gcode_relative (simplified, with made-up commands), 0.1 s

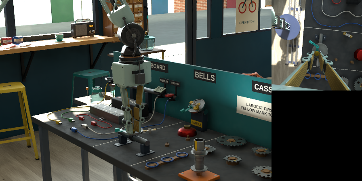R 606 -269 98, 0 0 -100, 100 -3 0, 22. Camera -331 -1554 616, 58 78 -23, 80 -60 -3

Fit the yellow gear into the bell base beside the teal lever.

G91 G1 X0.0 Y0.0 Z0.0 A0.0 B0.0 C0.0 S37.5
